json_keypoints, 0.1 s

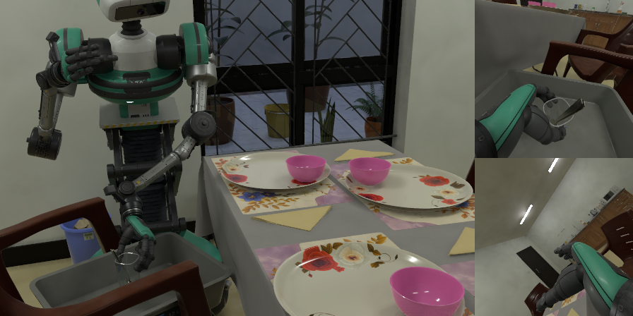R 558 -79 1113, 30 95 13, 90 -32 29, 96, tips 15 -12 123, 21 106 124, 4 106 125, -13 107 122, -28 104 102. L 610 -73 559, 51 -43 -74, -64 -77 0, 51, tips 15 -12 124, 24 -79 125, 6 -78 125, -10 -43 56, -22 -42 51. Camera 1839 -28 1249, -93 20 -32, 22 98 -3
{"right": {"points": [522.7, -192.7, 1097.4, 506.2, -60.4, 1096.4, 610.6, -98.0, 1130.1], "thumb": [15.0, -12.0, 123.1], "index": [21.1, 105.6, 124.2], "middle": [4.0, 106.3, 125.3], "ring": [-12.5, 106.7, 121.6], "little": [-28.1, 104.4, 102.2]}, "left": {"points": [548.1, -21.3, 648.4, 587.0, -100.2, 559.3, 632.6, -45.3, 559.2], "thumb": [15.1, -12.2, 124.3], "index": [24.1, -79.4, 125.3], "middle": [6.0, -77.7, 125.2], "ring": [-10.5, -43.2, 55.6], "little": [-22.2, -42.2, 50.8]}}

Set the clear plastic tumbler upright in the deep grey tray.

{"right": {"points": [522.6, -192.6, 1097.6, 506.1, -60.4, 1096.5, 610.6, -98.0, 1130.3]}, "left": {"points": [548.3, -21.4, 643.0, 591.9, -94.5, 553.8, 628.0, -51.1, 553.8], "thumb": [17.5, -31.2, 122.3], "index": [23.4, -70.3, 124.2], "middle": [5.8, -68.6, 123.2], "ring": [-10.7, -43.5, 55.5], "little": [-21.7, -42.2, 50.7]}}
